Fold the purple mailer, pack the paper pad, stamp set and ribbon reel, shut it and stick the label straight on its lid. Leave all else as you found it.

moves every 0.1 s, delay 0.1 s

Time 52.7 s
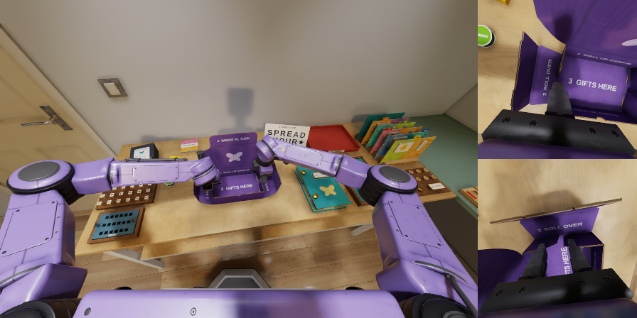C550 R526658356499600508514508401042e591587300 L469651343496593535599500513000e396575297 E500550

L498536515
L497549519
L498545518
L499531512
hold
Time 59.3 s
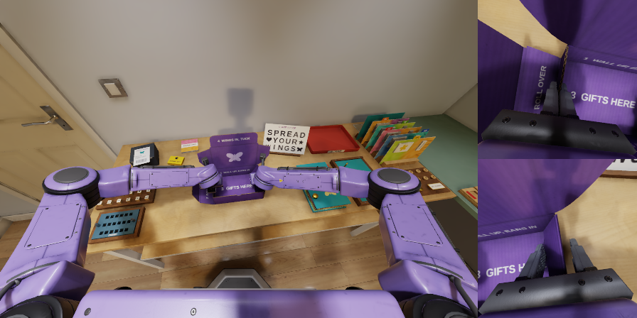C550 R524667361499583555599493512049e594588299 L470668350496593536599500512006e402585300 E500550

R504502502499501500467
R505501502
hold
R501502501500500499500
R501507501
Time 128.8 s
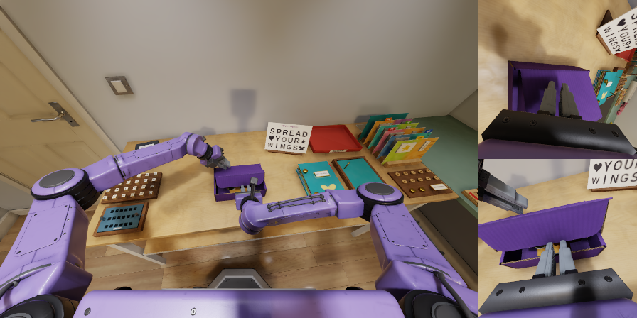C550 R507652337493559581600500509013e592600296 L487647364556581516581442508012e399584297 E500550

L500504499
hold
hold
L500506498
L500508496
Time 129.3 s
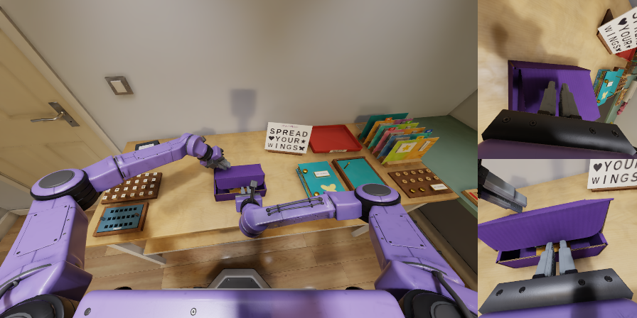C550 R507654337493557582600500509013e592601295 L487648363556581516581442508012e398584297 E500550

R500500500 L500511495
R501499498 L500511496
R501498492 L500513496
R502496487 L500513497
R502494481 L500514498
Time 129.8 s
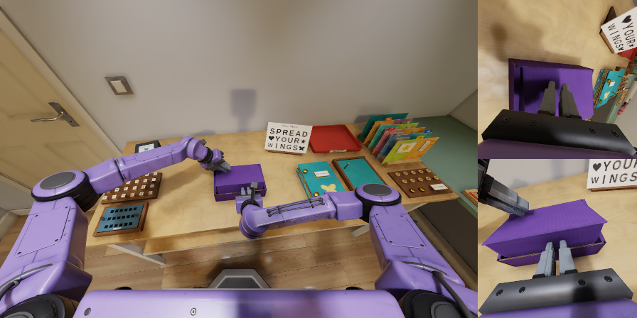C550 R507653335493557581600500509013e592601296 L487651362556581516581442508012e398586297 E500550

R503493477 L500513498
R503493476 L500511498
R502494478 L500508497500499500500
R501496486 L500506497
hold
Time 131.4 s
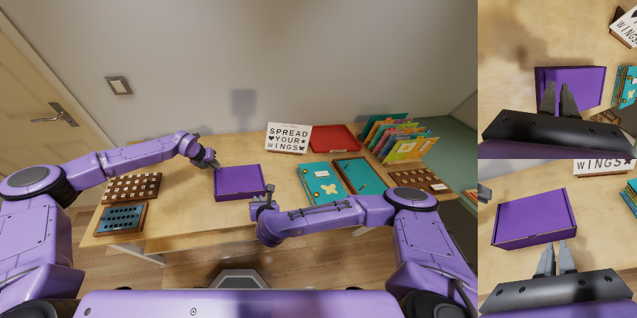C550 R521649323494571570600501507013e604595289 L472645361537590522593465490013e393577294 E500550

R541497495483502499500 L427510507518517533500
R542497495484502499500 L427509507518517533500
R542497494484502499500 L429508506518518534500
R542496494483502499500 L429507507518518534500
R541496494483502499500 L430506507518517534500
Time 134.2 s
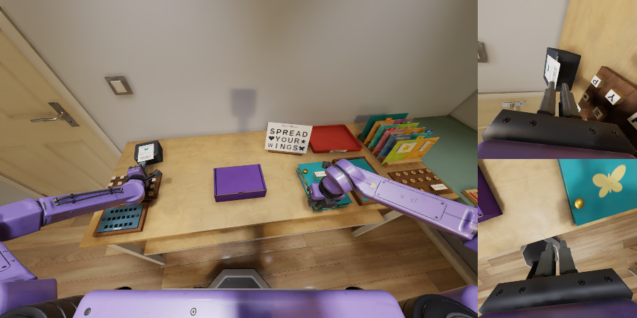C550 R571644315500600509600500499013e631577253 L384653371471534589511594468013e372575268 E500550

L495504514500500500520
L491508527
L489509533
L491507527
L493504521
L494502516
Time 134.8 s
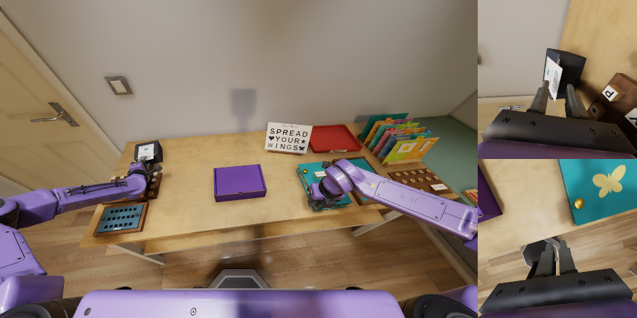C550 R571644315500600509600500499013e631577253 L381655380471534589511594468033e376576276 E500550

L496501511
hold
L499501502
hold
hold
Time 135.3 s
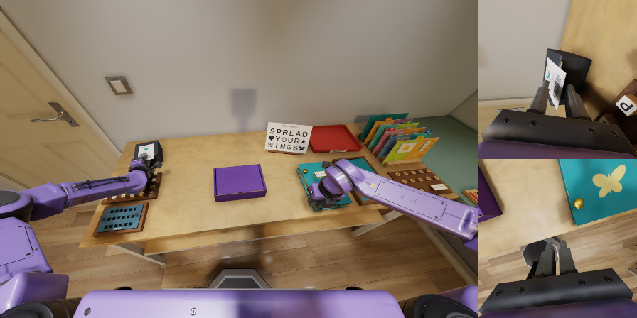C550 R571644315500600509600500499013e631577253 L380656385471534589511594468033e379577279 E500550

L500499499500500500467
hold
L500500500
hold
hold
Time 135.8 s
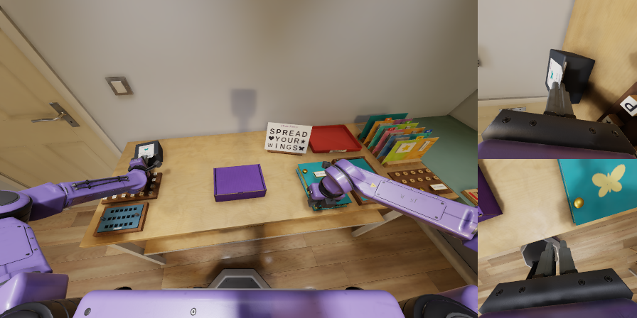C550 R570644315500600509600500499013e631577254 L379654386471533590510595469000e378577280 E500550

hold
L500506499
L501499496
L502491492
L505481486
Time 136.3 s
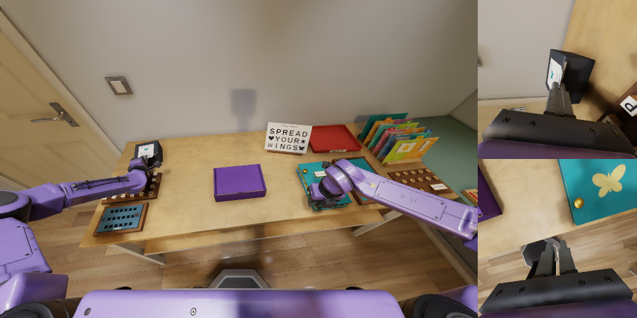C550 R571644315500600509600500499013e631577253 L380654384471533590510594469000e378577278 E500550

L508472479
L509468476
L508469476
L508470476
L507472477
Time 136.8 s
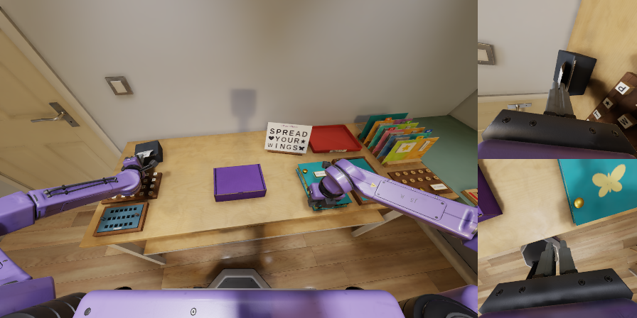C550 R571644315500600509600500499013e631577254 L383642376471534589511594467000e372572268 E500550

L506479483
hold
hold
hold
hold
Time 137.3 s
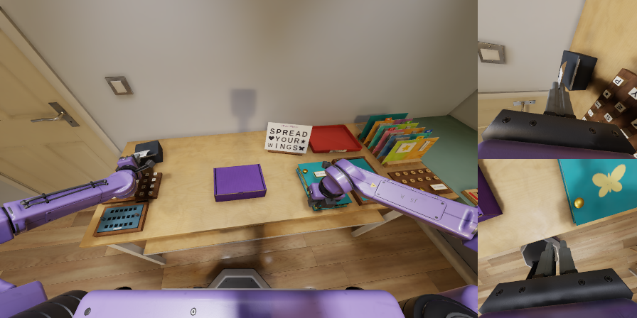C550 R571644315500600509600500499013e631577254 L385636370471534589511594468000e368571259 E500550

hold
hold
L499500499
hold
hold
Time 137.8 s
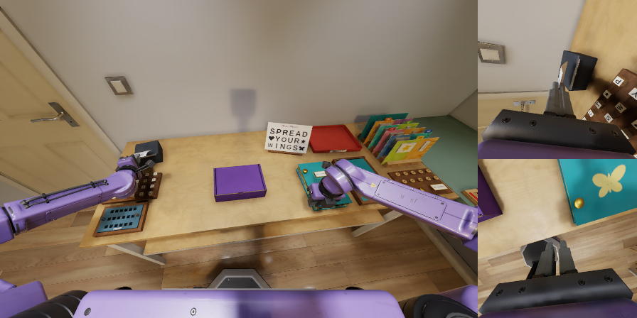C550 R571644315500600509600500499013e631577253 L384636370471534589511594468000e368571259 E500550

hold
hold
R491500510499499500521 L522500496500501500500
R483499520 L544501492500502500500e505499515
R475499529498498500500e485509540 L563502489500503500500e509496523
R474499530 L566502490500503500500e512495530
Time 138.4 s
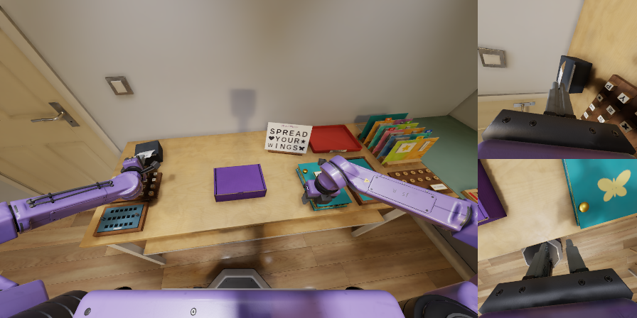C550 R567644319500600508600500500034e630577258 L393636369472534590510594467000e369571261 E500550

R473499530499498500500 L566501489500504500500e515496533
R474498529499498500500 L566501489500504500500
R474498529499498500500 L566502488500504500500
R474498529499498500500 L566502489500503500500
R474499530499498500500 L566502489500503500500
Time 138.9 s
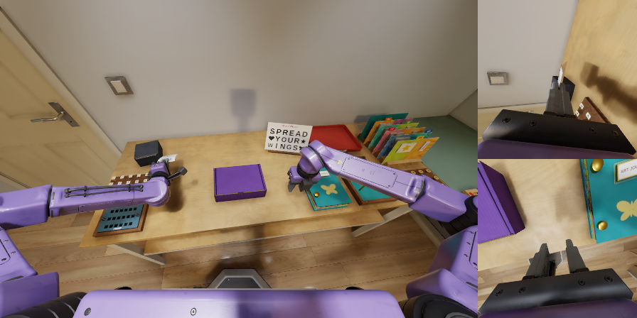C550 R556644332500600505600500503034e622580275 L422637364477534591509594467000e376569275 E500550

R474498530499498500500 L566502489500503500500
R474498529499498500500 L566502488500504500500
R474498529499498500500 L565501488500504500500e543504538
R474499529499498500500 L565502488500504500500
R474499529499498500500 L565501488500503500500
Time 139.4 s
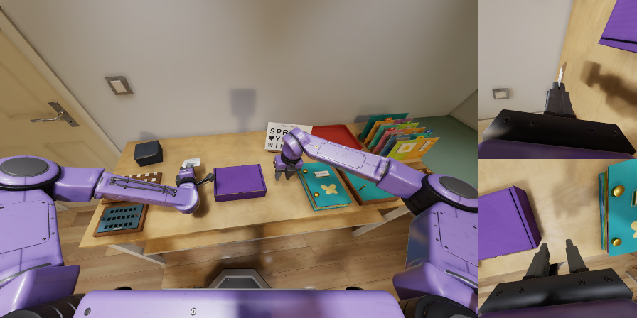C550 R545643345500600503600500506034e610581289 L450638358482534592507594467000e392568293 E500550

R474499529499498500500 L566502488500503500500
R474498530499498500500 L566501488500503500500
R474498530499498500500 L566502488500504500500
R474498528 L565501488500504500500e553510517
R479499523500498500500 L563502488500504500500
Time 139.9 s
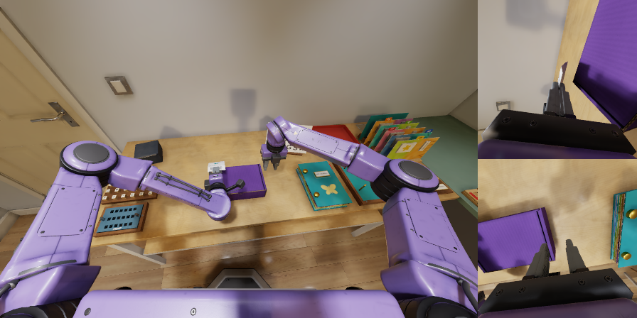C550 R533642358500600500600500509034e595580299 L478638353486534593505594467000e415571306 E500550

R485499517 L558501489499503500500
R490499512 L546501491500503500500
R493499508500499501500 L532500494
R495499505 L516500497
hold
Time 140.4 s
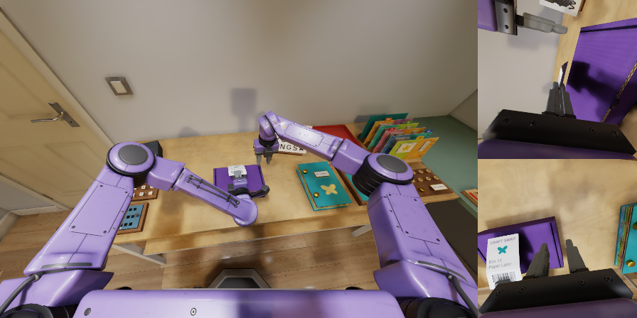C550 R527642365500600500599500511034e585580304 L499639349489534594503594466000e435575309 E500550

L500500500
hold
hold
L500506499
L500512497
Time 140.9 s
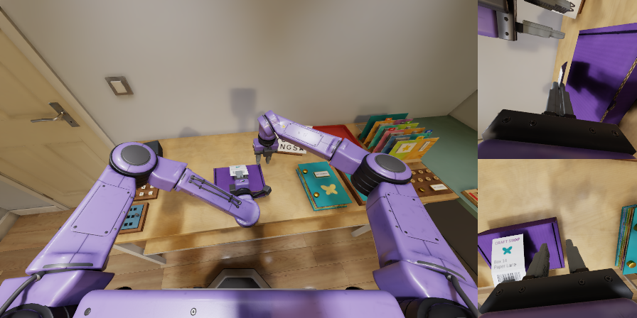C550 R527642365500600500599500511034e584580304 L500639349490534594504594466000e436575309 E500550

L500517496
L500518495
L501517494501500500500
L501516493503500500500
L501516492504500500500
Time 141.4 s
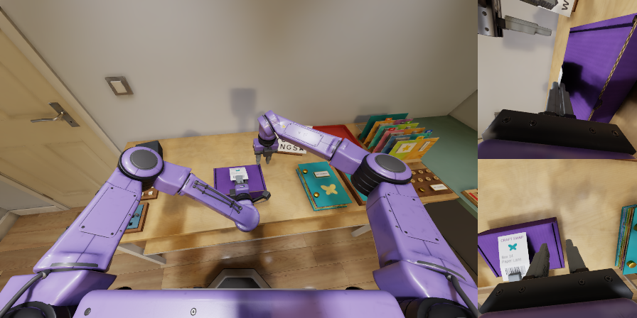C550 R527642365500600500599500511034e584580304 L500646347490533594503594467000e439579309 E500550

L501516492504500500500
L500516493505500501500
L500515494505500501500
L500511496
hold
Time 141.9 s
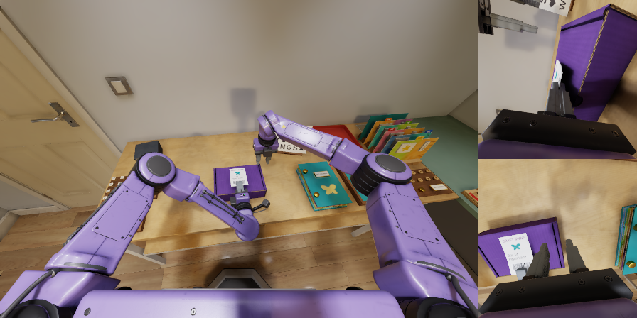C550 R527642365500600500599500511034e584580304 L500653344489526596503596474000e445583308 E500550

L500501499
hold
hold
hold
R479505499
R458510499e467510508
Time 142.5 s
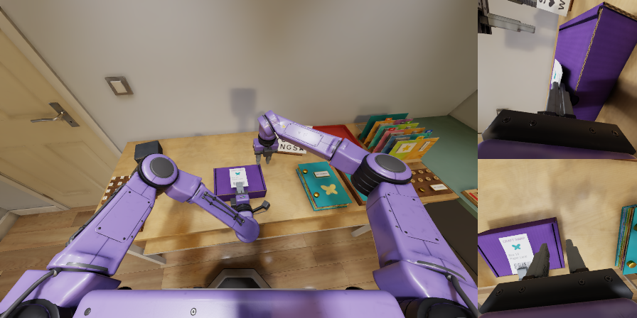C550 R527642365500600500599500511034e584580304 L500654344489526596503597474000e446584308 E500550

R440516498
R438518498
R444523496
R454526495
R471529496
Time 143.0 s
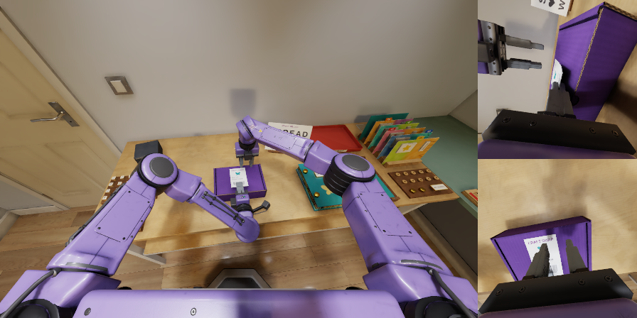C550 R506648364500600499599500511034e567584307 L500654343489526596503597474000e446584308 E500550

R486527499
R496518500
hold
R500505500
hold
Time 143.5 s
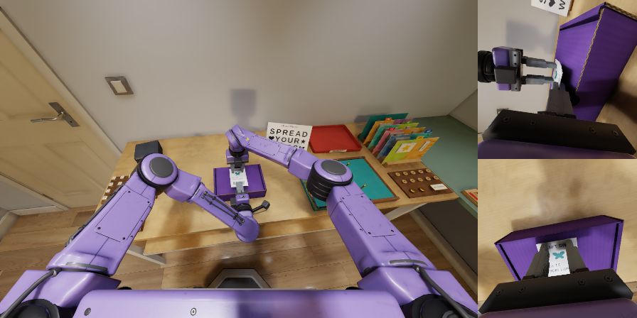C550 R498657364500600500599500511034e558589307 L500654344489526596503597475000e446584308 E500550

hold
L501500500500500500510
L501500500500500500509
hold
R500505500500500500500
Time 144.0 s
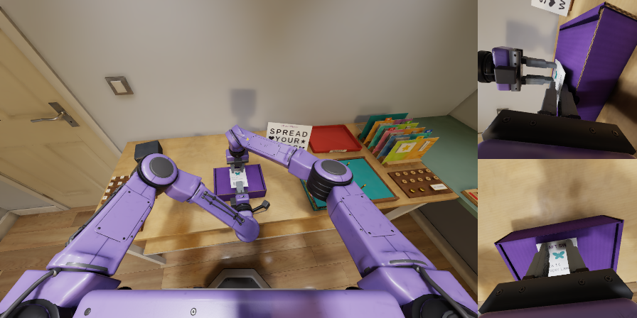C550 R498657364500600500599500511034e558589307 L500654344489526596503597475008e446584308 E500550

hold
hold
L500500495
L501499484
L490495478e501492501
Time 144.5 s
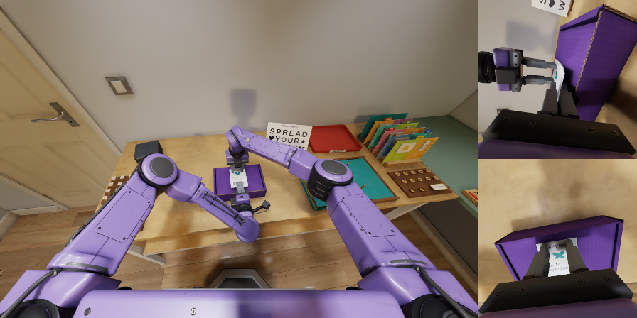C550 R498657364500600501599500511034e558589307 L500654344489526596503597475009e446584309 E500550

L468489481
L446487490501500500500
L433489497502500500500
R500500499 L430492501
R501490496 L429493503502499500500
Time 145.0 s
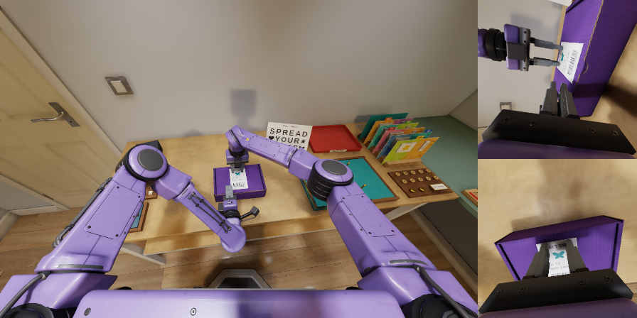C550 R498657364500600501599500511034e559589307 L486649337490525596503597475009e439576310 E500550

R502487487 L429493503503499500500
R504490473 L429493502503499501500e454481490
R504503469 L443494500503500501500
R503514478 L466497499
R501517491 L487499500
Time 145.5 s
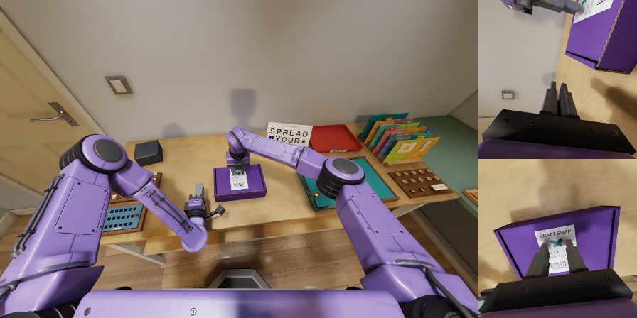C550 R499654357500600501599500511034e566587307 L457646337490521597502598479009e419566307 E500550

L498500501500499500500
R501501499
R501491496
R503488485
R504491469
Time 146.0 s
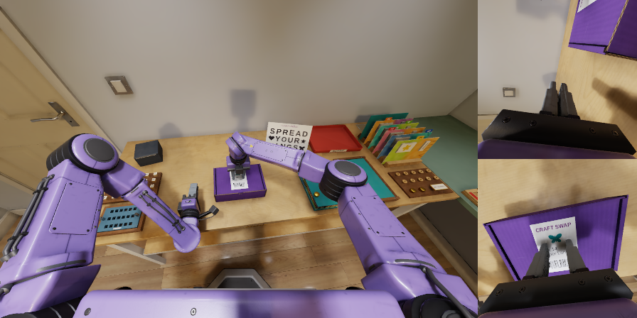C550 R499656354500600500599500511034e568589306 L453646337489521597502598479009e417565306 E500550

R505503464
R503514474
R501517490
hold
hold
